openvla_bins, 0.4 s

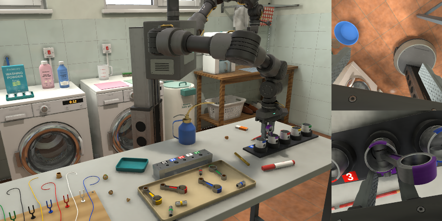R 435 108 1151, 3 95 31, -86 18 -48, 30. L 561 -418 1718, 3 95 31, -32 30 -90, 110. Base. Camera 1334, -3 -95 -31

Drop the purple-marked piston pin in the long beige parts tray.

128 128 128 128 128 128 0 128 128 128 128 128 128 255 128 128 128
